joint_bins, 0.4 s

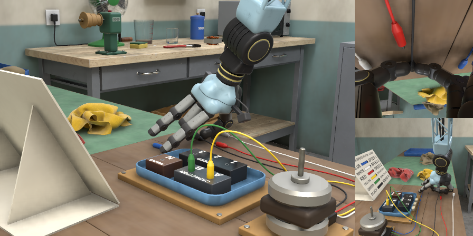R joints -8 67 -29 108 -9 -5 -1, 678 -279 11, 19 -44 -88, 97 20 11, 5, tips 0 -18 157, 30 113 166, 0 10 160, -30 112 167. Torso joints 662. Base. Camera 1174 658 333, -41 -88 -25, -91 42 1

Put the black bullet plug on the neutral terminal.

128 117 127 133 125 132 125 0 128 130 128 128 123 131 128 127 127 128 126 129 128 128 128 128
